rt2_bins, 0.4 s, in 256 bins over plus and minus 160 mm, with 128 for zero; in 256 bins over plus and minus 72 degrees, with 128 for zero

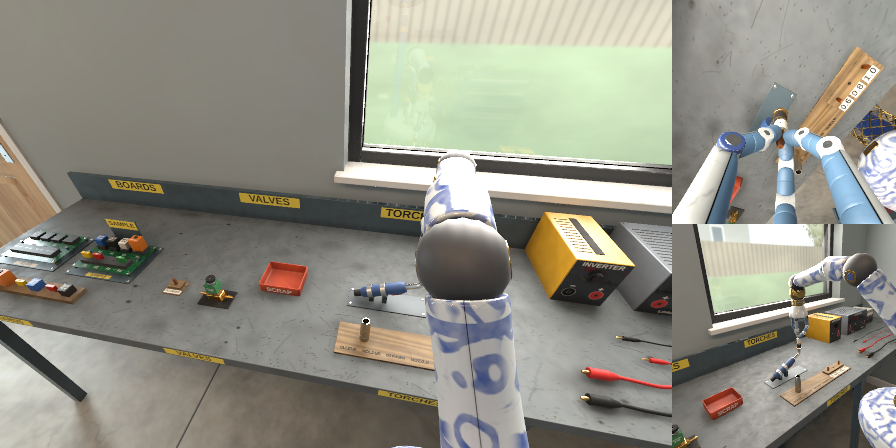R 584 16 197, -1 -1 -100, -100 2 1, 3, tips 0 -12 146, 3 5 145, -7 7 146. Base. Camera 25 166 710, 78 14 -60, 17 -99 0

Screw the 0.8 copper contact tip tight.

0 128 128 128 128 128 128 242 127 116 134 142 136 136 117 144 137 128 128 128
